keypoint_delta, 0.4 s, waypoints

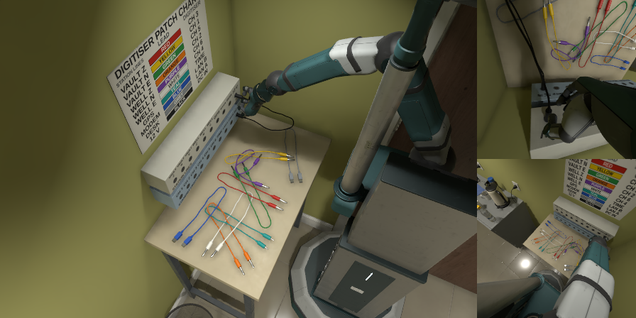R -28 910 900, -52 34 78, -20 84 -50, 12, tips 18 27 107, 17 65 108, 6 43 69. Base. Camera 2004, -3 82 57, 100 4 0

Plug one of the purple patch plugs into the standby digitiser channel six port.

R525491473496504497498496501t499501500i500500500m500500505 B500500500
